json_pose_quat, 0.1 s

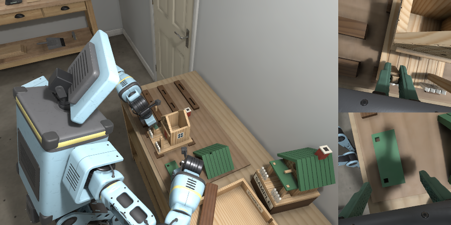R 365 -376 935, 10 33 -94, 96 -28 1, 90. L 454 -61 942, 33 -10 -94, -29 -96 0, 15. Base. Camera -25 -730 1923, 45 52 -73, 75 -66 0
{"right": {"position": [0.365, -0.376, 0.935], "rotation": [0.101, -0.787, -0.592, -0.141], "gripper": 0.090}, "left": {"position": [0.454, -0.061, 0.942], "rotation": [0.025, 0.974, -0.142, 0.174], "gripper": 0.015}, "base": [0.000, 0.000, 0.000]}

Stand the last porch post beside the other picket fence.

{"left": {"position": [0.454, -0.062, 0.942], "gripper": 0.030}}
